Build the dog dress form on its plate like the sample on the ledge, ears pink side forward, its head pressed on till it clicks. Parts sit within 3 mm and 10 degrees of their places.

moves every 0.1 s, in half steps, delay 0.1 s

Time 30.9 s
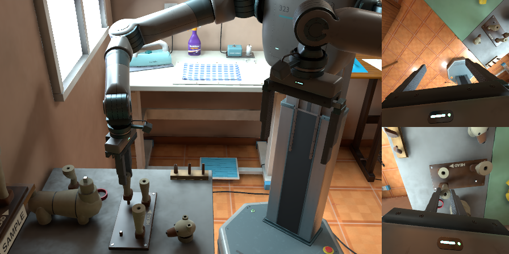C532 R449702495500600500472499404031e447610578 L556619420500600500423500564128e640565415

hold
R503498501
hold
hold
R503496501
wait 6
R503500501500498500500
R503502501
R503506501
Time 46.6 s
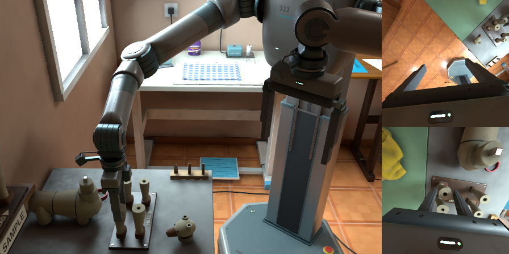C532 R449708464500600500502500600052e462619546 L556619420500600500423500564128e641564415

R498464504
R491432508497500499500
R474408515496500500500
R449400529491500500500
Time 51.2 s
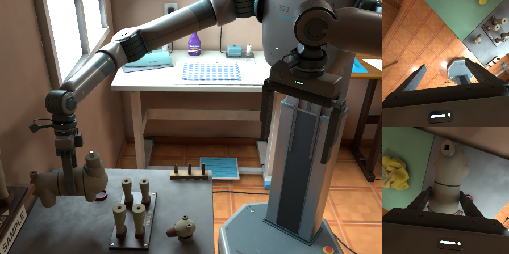C532 R414695482506596474474526593085e449614575 L556619420500600500423500564128e641564415

R590452500499428498500
R591462502500426500500
R592470501502426499500
R592478501502426499500
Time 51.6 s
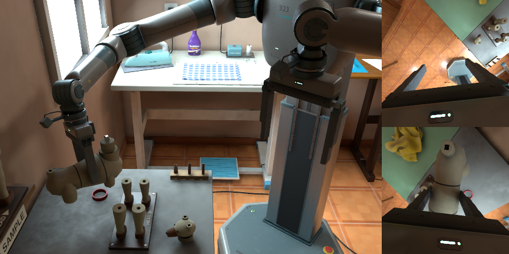C532 R429688482516596480437526573085e448611575 L556619420500600500423500564128e641564415

R592484501501426497500
R592492503499426498500
R588498505499428498500
R581504505500432500500
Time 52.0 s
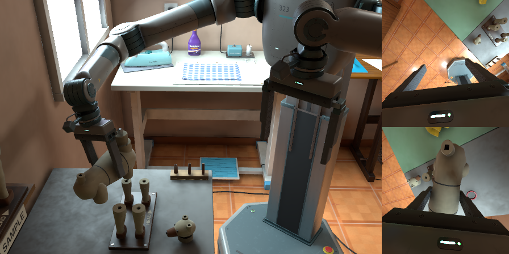C532 R445686482524596489412526539085e449611572 L556619420500600500423500564128e640564415

R571508504502442499500
R552510503502456499500
R536510503500472500500
R520510503500484500500
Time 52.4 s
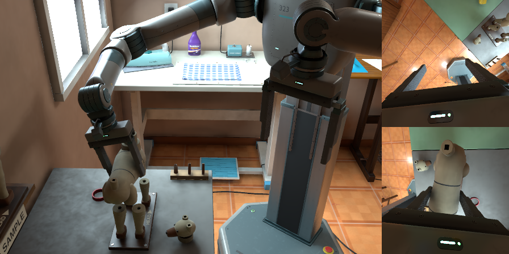C532 R456688482526596498404526507085e451613568 L556619420500600500423500564128e640564415

R509506504
R504502502
hold
hold
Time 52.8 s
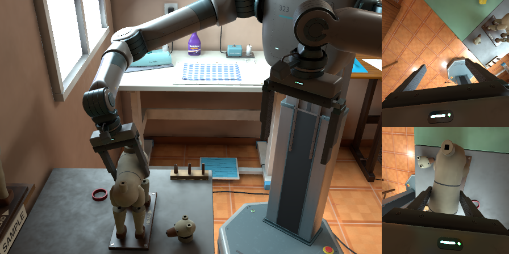C532 R458690483526596500404526503085e451613567 L556619420500600500423500564128e641564415

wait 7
R501498502500498500500
R501500502
R501504502499498498500
R503506501
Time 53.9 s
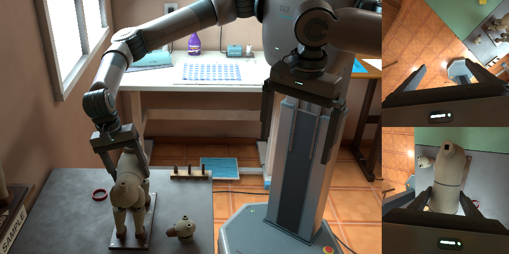C532 R458690482526596500404526502085e451614567 L556619420500600500423500564128e641564415

R504508502
R504510502
R502510503
R501510502
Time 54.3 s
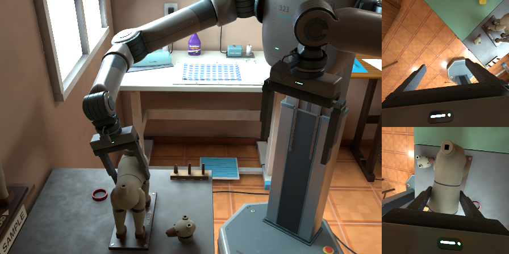C532 R458693483527596500404527502085e451615567 L556619420500600500423500564128e641564415

R501510502
R501510502
R501508502
hold
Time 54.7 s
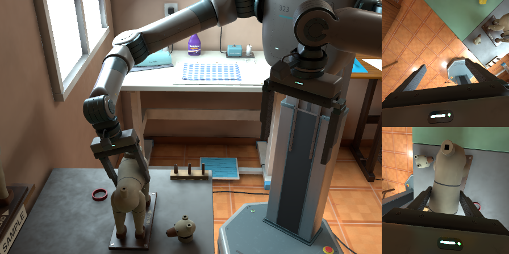C532 R458695483527596500404527502085e452616567 L556619420500600500423500564128e641564415

hold
hold
R501496502500500500500
hold
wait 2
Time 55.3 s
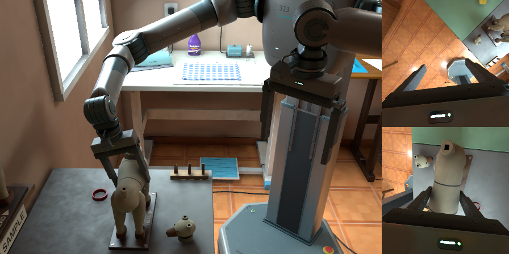C532 R458695483527596500404527502085e452616567 L556619420500600500423500564128e640565415

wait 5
R501498502500500500517
hold
hold
hold
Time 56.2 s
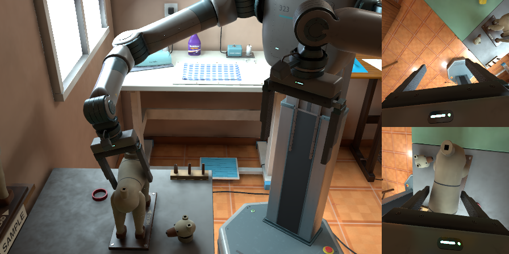C532 R458695483527596500404527502102e452616567 L556619420500600500423500564128e641564415

R501494502
R498484501
R494466501
R485442502
R471420502499500503500
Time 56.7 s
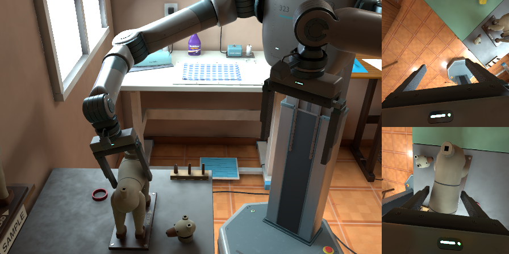C532 R457692482527596500404527502102e451614567 L556619420500600500423500564128e641564415

R446412503499498507500
R417418508500498512500
R391442523501496518500
R379472543501496522472
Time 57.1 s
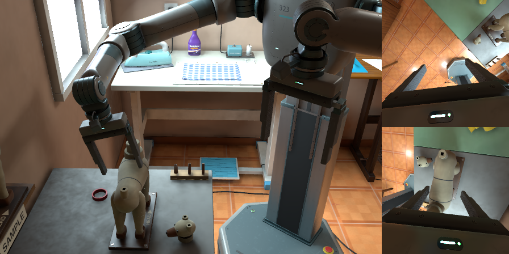C532 R446678483522597499403522501102e449605567 L556619420500600500423500564128e641564415

R388512566500496525500
R409548583499496523500
R436582589500498521500
R459606583500498516500
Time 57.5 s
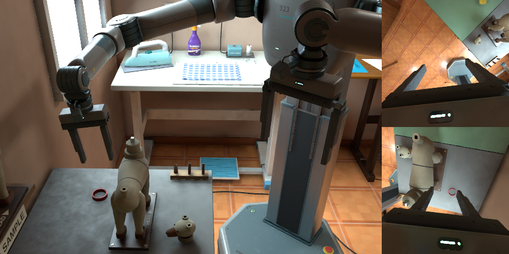C532 R427681494509600500400509499074e446605578 L556619420500600500423500564128e641564415

R477624568500498512500
R487632554499498510500
R494634538
R497624527500500504500
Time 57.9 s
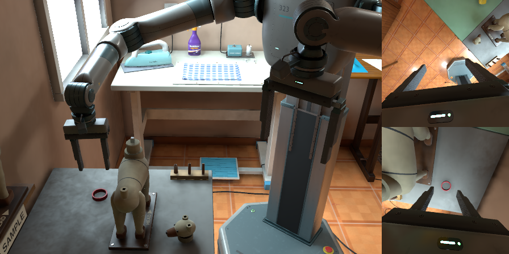C532 R423703505502600500400502497074e448615585 L556619420500600500423500564128e640564415

R502600515
R502572508499500503500
R502548503
R501530502
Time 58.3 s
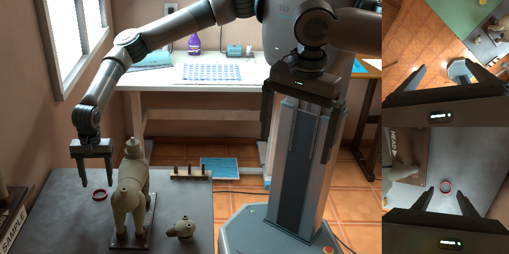C532 R422720508501600500400501497074e451622583 L556619420500600500423500564128e640564415

hold
hold
hold
hold
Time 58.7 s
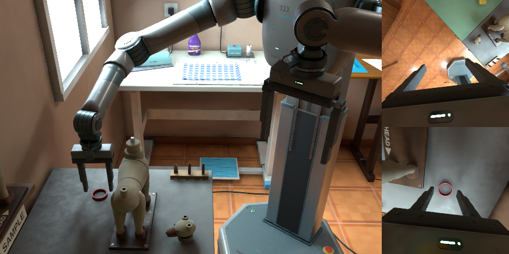C532 R422723508500600500400500497074e451623582 L556619420500600500423500564128e640564415

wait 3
R502498499
hold
hold
R503496501
hold
R502498503
R502506503
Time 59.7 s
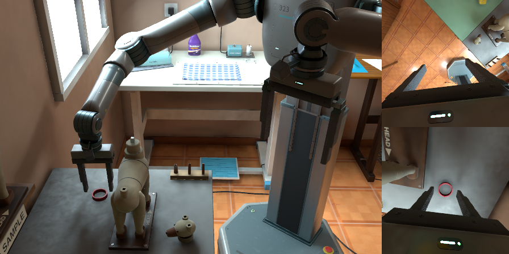C532 R422723508500600500400500497074e451623582 L556619420500600500423500564128e640564415

R502514503
R503526501
R503530501
R503526501
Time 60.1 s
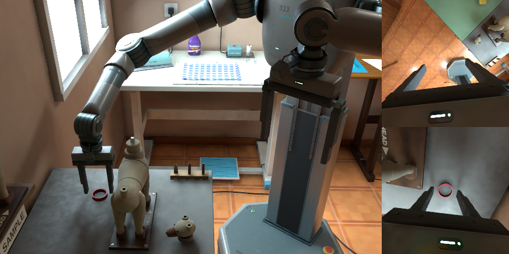C532 R422727508500600500400500497074e452625581 L556619420500600500423500564128e640564415

R501516502
hold
R501500502500500500469
hold
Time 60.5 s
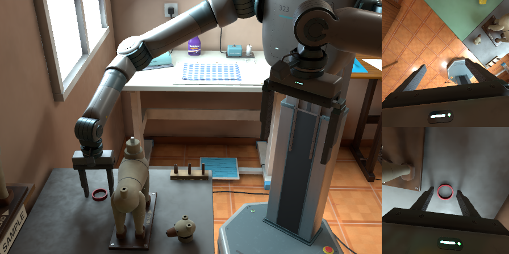C532 R422729508500600500400500497054e453626580 L556619420500600500423500564128e640564415

R503498501
hold
R503494501
R503480501
R501456502500500500490
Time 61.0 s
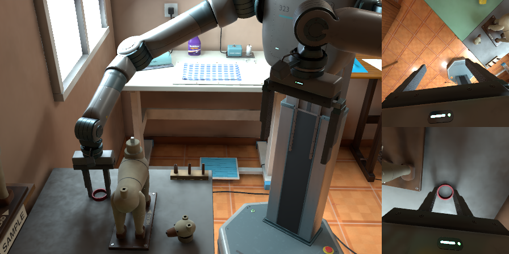C532 R423729508500600500400500497051e453626580 L556619420500600500423500564128e640564415

R503420501500498500500
R509390500500494500500
R513366499500490500500
R520356498500486500500
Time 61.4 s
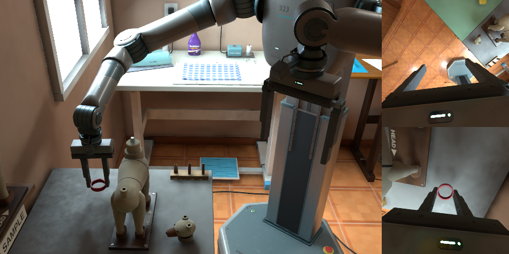C532 R423715508500600500400500495051e450621584 L556619420500600500423500564128e640564415

R528354496502480499500
R536358494502474499500
R543364492502466499500e484436504
R550370490501462497500
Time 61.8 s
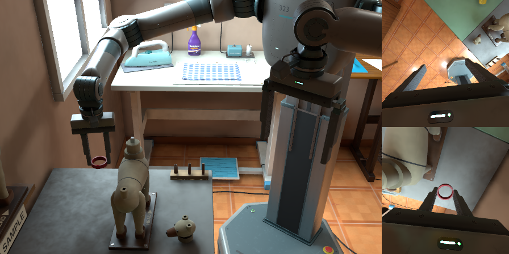C532 R428688507499600500402499480051e445607590 L556619420500600500423500564128e640564415

R556376489501456497500
R562386488501450497500
R570398486502442499500
R576412485500438500500
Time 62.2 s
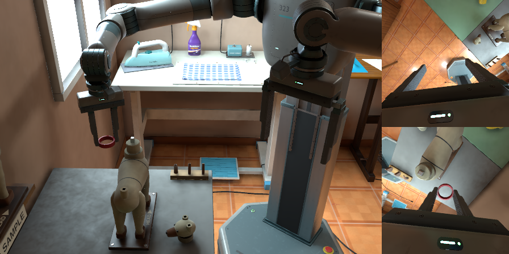C532 R438668504500600500412500453051e443598590 L556619420500600500423500564128e640564415

R582428483500434500500
R584448482500434500500
R578480484502438499500
R562510488502450499500
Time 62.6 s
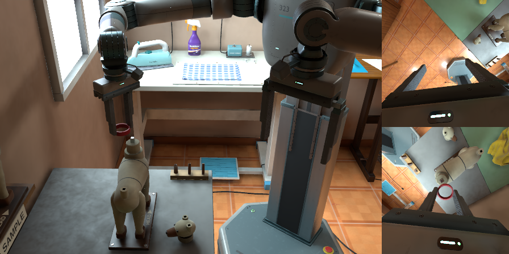C532 R452658501499600500437499422051e443594586 L556619420500600500423500564128e640564415

R537532493501470497500
R517540497499486498500
R505534502
R504522502
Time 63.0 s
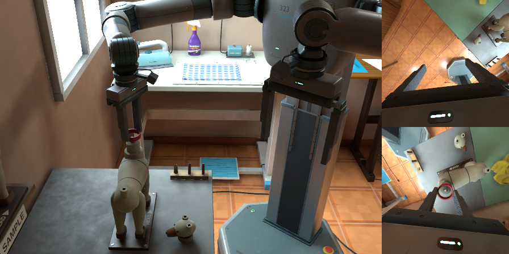C532 R457664500500600500449500414051e444597584 L556619420500600500423500564128e640564415

hold
hold
hold
R501498502
hold
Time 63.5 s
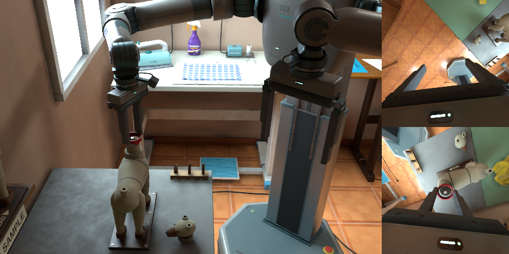C532 R457665500500600500448500414051e444598585 L556619420500600500423500564128e640564415

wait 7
R501500502
R501504502501500502500
R501508502
R501510502
R501510502
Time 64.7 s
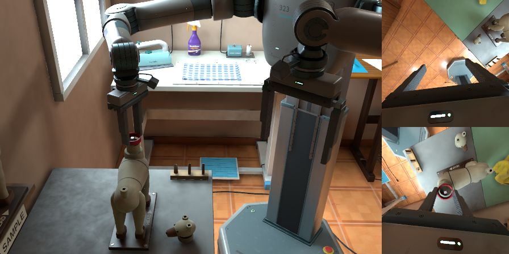C532 R457666500500600500448500414051e444598584 L556619420500600500423500564128e640564415

R503512501
R503512501
R503512501
R501510502
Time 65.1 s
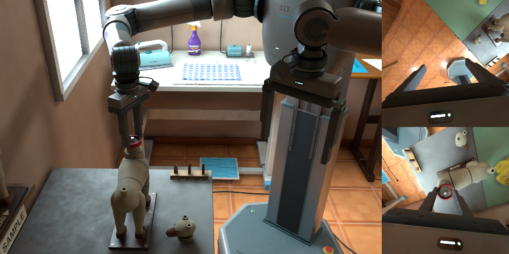C532 R457668500500600500448500414051e444599584 L556619420500600500423500564128e640564415

R501512502
R501512502
R501512502
R501512502
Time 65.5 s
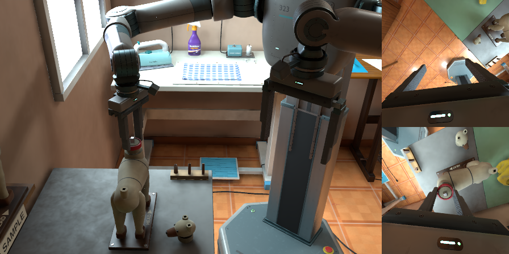C532 R457671500500600500448500414051e444600584 L556619420500600500423500564128e640564415

R503512501
R503512501
R503512501
R501512502
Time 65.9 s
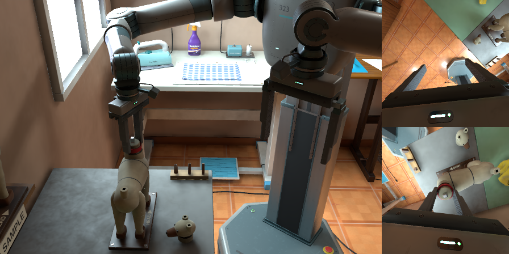C532 R457673500500600500448500414051e444602584 L556619420500600500423500564128e640564415

R501508502
hold
hold
hold
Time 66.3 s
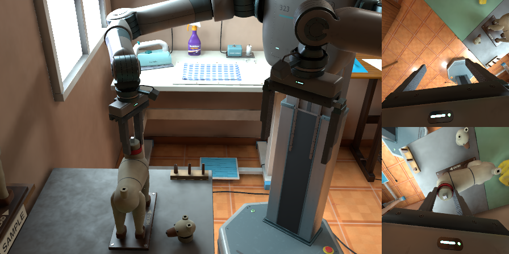C532 R457674500500600500448500414050e445602584 L556619420500600500423500564128e640564415

R501498502
hold
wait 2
R501498502500500500518
hold
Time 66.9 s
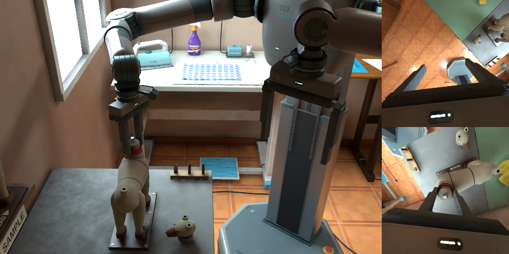C532 R457674500500600500448500414059e445602584 L556619420500600500423500564128e640564415

hold
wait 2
R503486501
R504472500
R513446490500494500500
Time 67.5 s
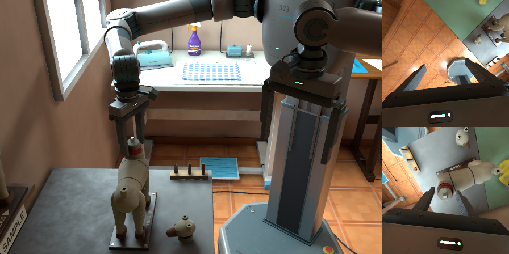C532 R457674500500600500448500414068e444601584 L556619420500600500423500564128e640564415

R527432478500486500500
R549448456500470500500
R569480438500458500512
R581520429500452500500
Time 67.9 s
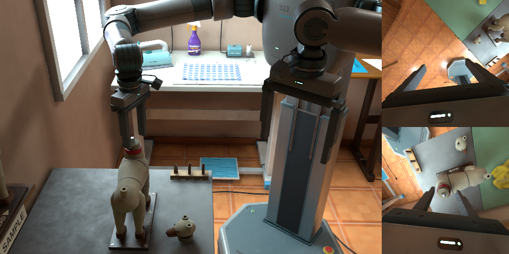C532 R462664495500600500458500409068e445598577 L556619420500600500423500564128e640564415

R583544423500450500500
R582564426500450500500
R579574428500452500500
R576582432500454500500
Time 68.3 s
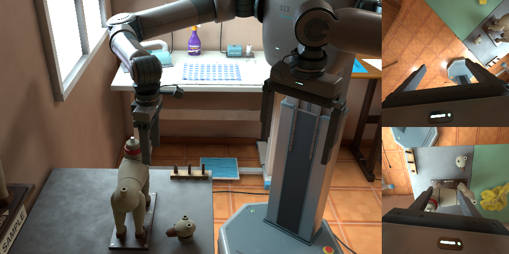C532 R476672482500600501487501401080e451604560 L556619420500600500423500564128e640564415

R575586433498454501500
R570594437497456499500
R565600440497460499500
R558604449497466499500
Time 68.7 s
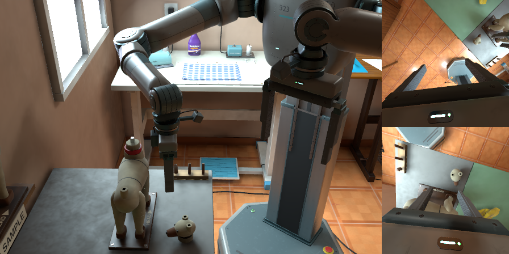C532 R489688470500600501515501401080e459613547 L556619420500600500423500564128e640564415

R549598456498470501500
R534582471498478501500
R521562484
R508538493498494501500
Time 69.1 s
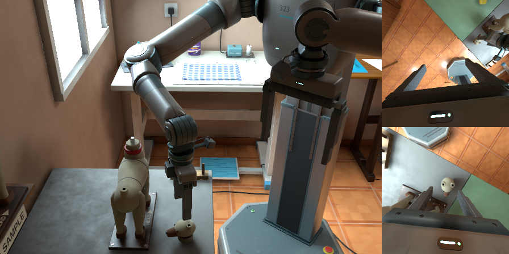C532 R496704463500600501530501405080e466619540 L556619420500600500423500564128e640564415

R503522501
R501508502
hold
hold
